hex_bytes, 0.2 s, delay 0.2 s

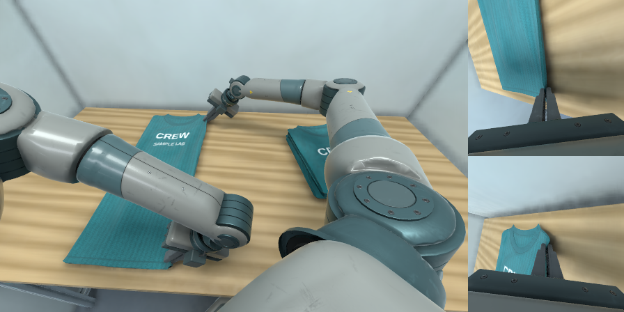R -129 516 755, -60 74 28, 77 64 -3, 4. L -156 513 153, -59 81 2, 81 59 -3, 4. Base. Head -42 45. Camera 538, 0 71 70, 100 0 0

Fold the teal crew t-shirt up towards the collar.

8098017ED7FE7F9802EF88028017F6800800800E60800800800800800
